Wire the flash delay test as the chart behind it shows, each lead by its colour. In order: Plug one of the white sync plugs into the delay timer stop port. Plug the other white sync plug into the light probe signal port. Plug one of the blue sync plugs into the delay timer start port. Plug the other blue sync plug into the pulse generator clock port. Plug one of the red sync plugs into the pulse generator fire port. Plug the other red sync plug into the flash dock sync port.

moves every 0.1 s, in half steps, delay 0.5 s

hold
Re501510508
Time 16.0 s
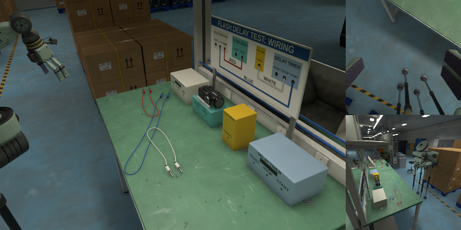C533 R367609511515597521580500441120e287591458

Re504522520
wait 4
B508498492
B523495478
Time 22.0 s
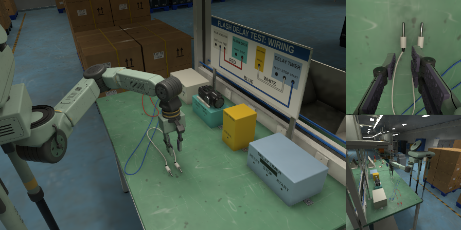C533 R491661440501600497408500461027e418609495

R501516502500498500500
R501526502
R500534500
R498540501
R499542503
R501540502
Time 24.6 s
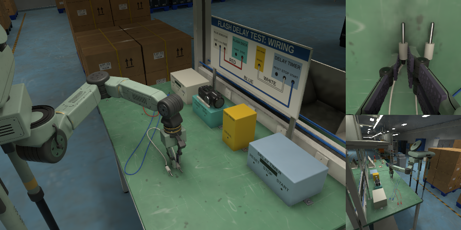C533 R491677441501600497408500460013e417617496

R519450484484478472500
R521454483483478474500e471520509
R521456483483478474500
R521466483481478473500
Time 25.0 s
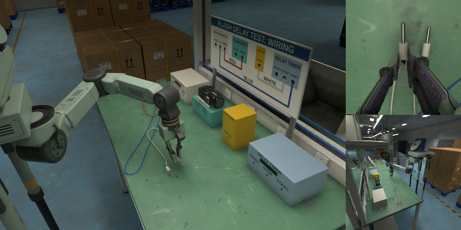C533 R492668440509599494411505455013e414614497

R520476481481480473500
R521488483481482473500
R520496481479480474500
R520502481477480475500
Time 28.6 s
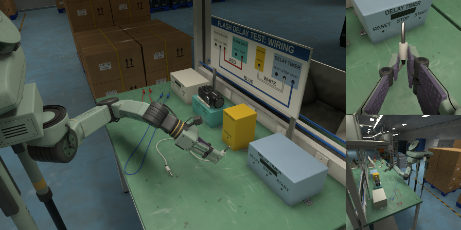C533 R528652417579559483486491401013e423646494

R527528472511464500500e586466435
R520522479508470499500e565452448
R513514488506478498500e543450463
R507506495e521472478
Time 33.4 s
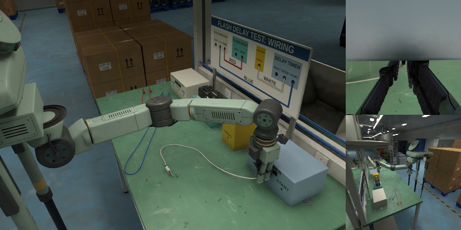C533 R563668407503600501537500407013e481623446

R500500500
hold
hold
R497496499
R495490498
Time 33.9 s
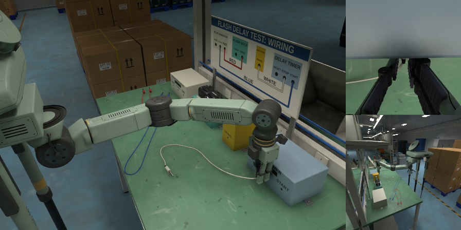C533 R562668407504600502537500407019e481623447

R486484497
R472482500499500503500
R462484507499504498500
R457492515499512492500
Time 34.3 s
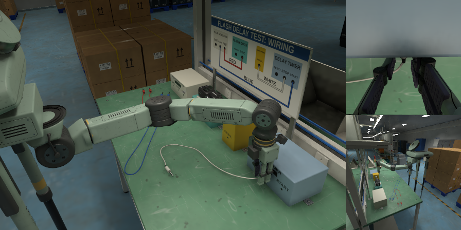C533 R562668407503600502537500407027e481623447

R454498519497518488500
R454500521497522486500
R454500521500524485500
R451500522502528484500
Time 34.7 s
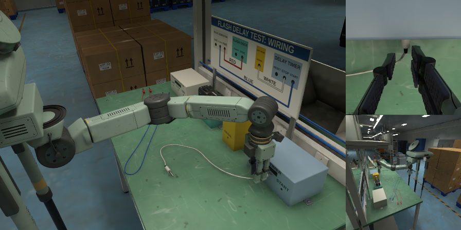C533 R557664407504600501536500407027e478622452

R449500523502530484500
R446502526502532484500
R444502527500532485500
R440500527498534486500
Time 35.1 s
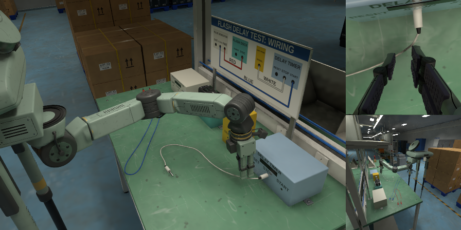C533 R547664411515599499520496402027e469625467

R432502530497536488500
R428502531499536492500
R428502531500534496500
R426504530501534497500
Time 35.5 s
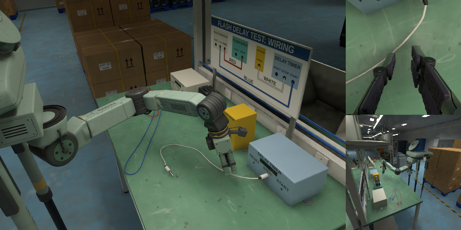C533 R535664417528596496496497400027e455629480

R428504529503536501500
R431502526506536504500e444518516
R434502523509536507500e457510511
R437504521511536511500e465494510
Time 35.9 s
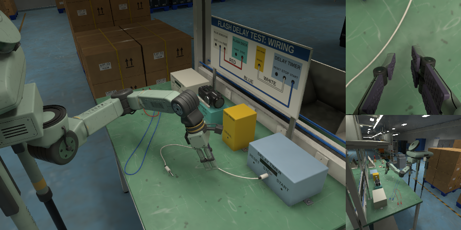C533 R519664423533593487469498405027e437635491

R444504521512534513500
R447504519512534513500
R450502516512532514500e487472505
R456502514513530516500e489454509
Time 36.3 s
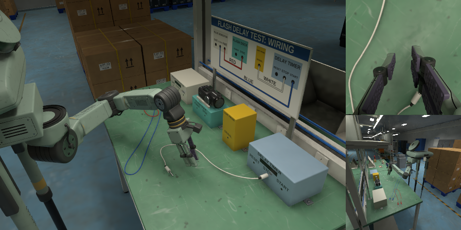C533 R505665429529594483448501415027e425639495

R460504514513528516500e493446505
R466504512512524514500e493452505
R471502508511520511500
R474502506512516508500e494458502
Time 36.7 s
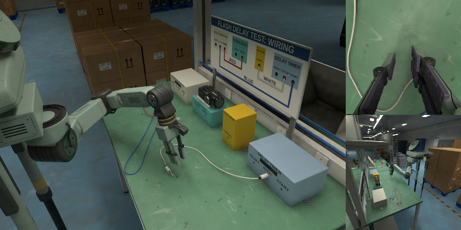C533 R493665433518597485427503432027e418637497

R484500504509512505500e497456499
R493500503
hold
hold
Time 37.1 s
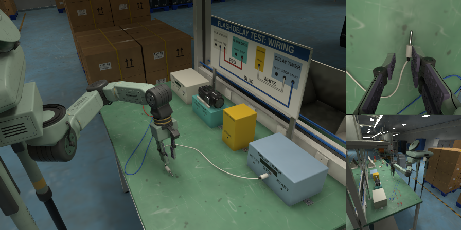C533 R484666436505600492415500448027e415627498

hold
R499508498
R499516498500498500500
R500528500
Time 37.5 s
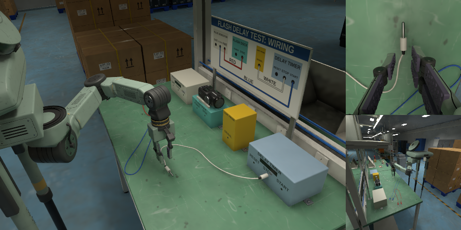C533 R482666437502600497411500454027e415621498

R500538500
R500542500
R500534500
R500522500
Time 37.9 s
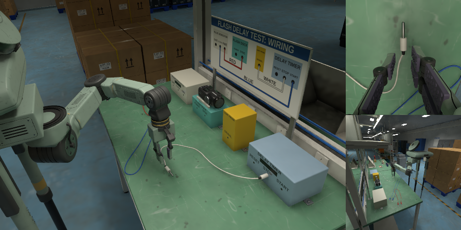C533 R481668436501600497412500453027e414621498

R500510500
hold
hold
R499500498500498500473
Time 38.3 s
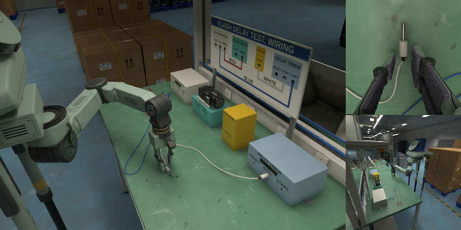C533 R481676436501600497412500453027e414625498

hold
R500500500
hold
hold
hold
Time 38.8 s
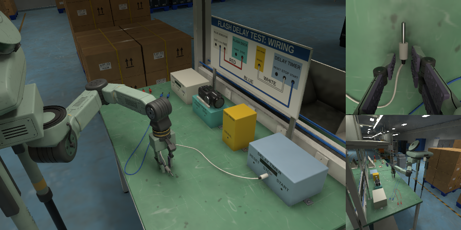C533 R481678436502600497412500453027e414626498

hold
hold
R500492500
R502482499
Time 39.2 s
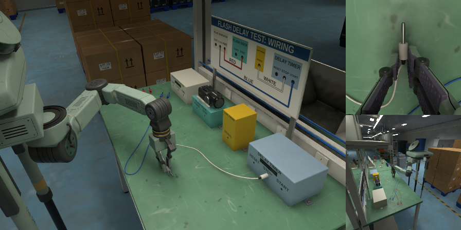C533 R481678436502600497412500452013e414626498

R505468502499496496500
R509460505493492494500
R514456507487484490500
R516460508484476487500
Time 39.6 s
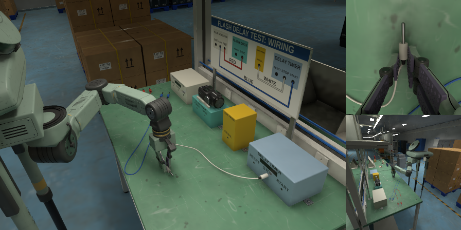C533 R481678436502600497412500452013e414626498

R522464511486474482500
R524466512487472477500
R524466512488472477500
R526466511490474476500
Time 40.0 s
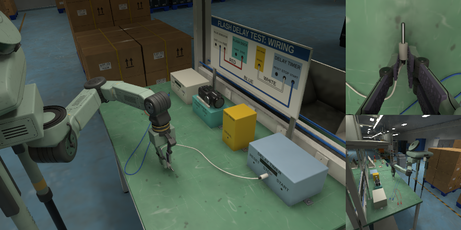C533 R482671437504600495414501450013e412624499

R526472511488474477500e471526499
R529476512486472476500e471536499
R529484512486472476500
R528492510486474476500
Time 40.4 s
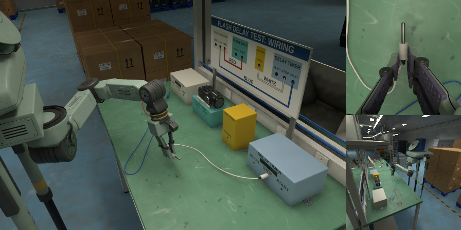C533 R488662439522596485428506431013e403626500

R529496512484474476500
R529502512483476479500
R530502511482474477500
R530502511480474478500
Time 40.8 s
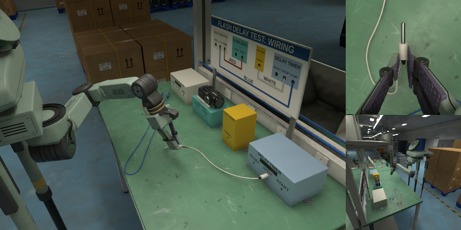C533 R493656442539590483443510419013e398631499

R531504513480476478500
R531504513479476480500
R533502513480474482500
R535500512483472485500
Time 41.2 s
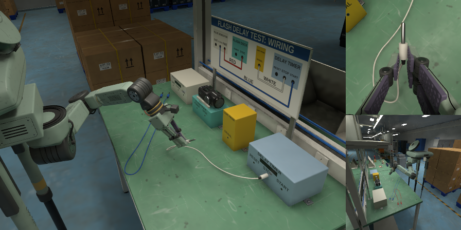C533 R499655444557580483461508408013e393640498

R539502510490470491500
R541504510499466496500
R538506508506464500500
R533508506512464502500
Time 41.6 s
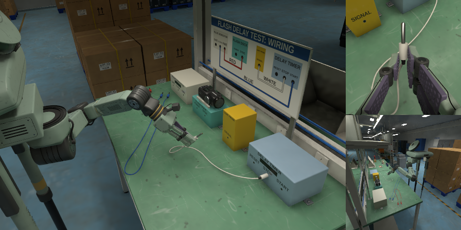C533 R506656447572567483480497402013e389652495

R527510504512464502500
R525512503511464500500
R518512501510470498500
R513510501507478497500
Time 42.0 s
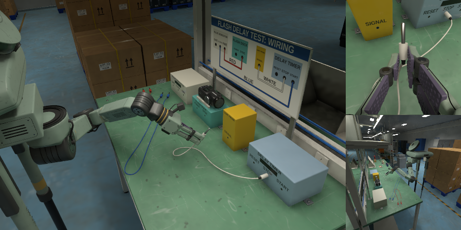C533 R515656449579561496502490401013e396657494

R507504501504488499500
hold
hold
hold
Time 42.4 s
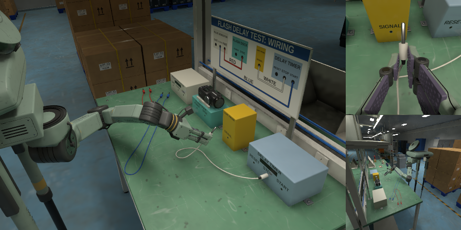C533 R521659450577560521528497404013e412654494

R503502501498500505500
R504506505494500513500
R505508507492500523500
R506508509490500528500
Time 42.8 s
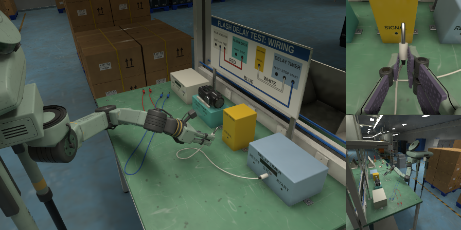C533 R523660450575559531538500408013e418654493

R506508510487500531500
R506510510487500533500
R507510508487500531500
R507510508487500531500
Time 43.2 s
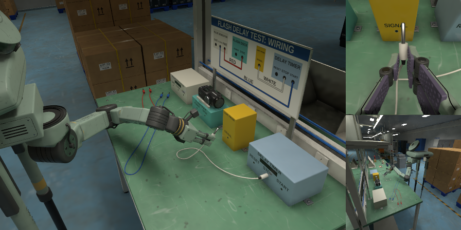C533 R524661451571564529538500408013e419653493

R506510510487500533500e533462495
R506510510486500534500e528444500
R508510510487502531500e529442497
R508512510487502531500e528444495
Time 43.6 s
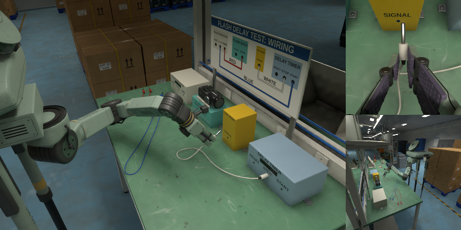C533 R525663453553582523538501408013e427647492

R508512510487500531500e534450488
R508510510486500529500
R507508508489500522500
R507508506495500515500e520464492
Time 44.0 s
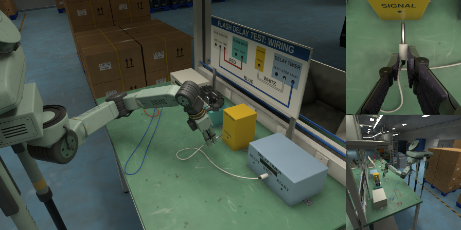C533 R527665456528595512538501407013e436636491

R511502506499500507500
R515498509
R518500508e509482494
R520500507
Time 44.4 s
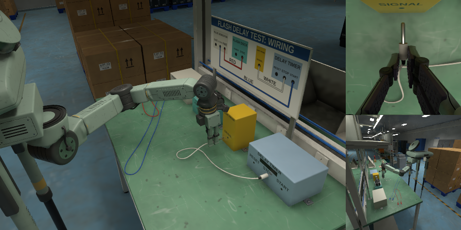C533 R528667457508600503537500407013e441629489

R516498507
R510500504
R511500506
R516500507
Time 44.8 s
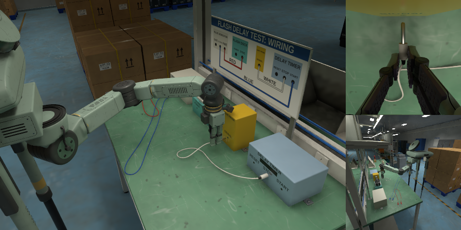C533 R532668459503600501537500407013e445623487

R518500508
R521500509
R521500509
R522500511
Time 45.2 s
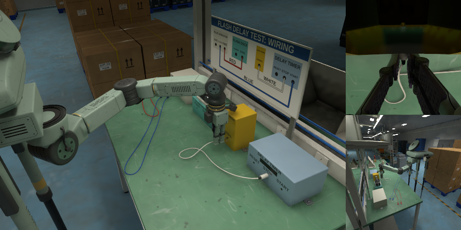C533 R535668460503600501537500407013e447622485

R523500510
R518500508
hold
hold
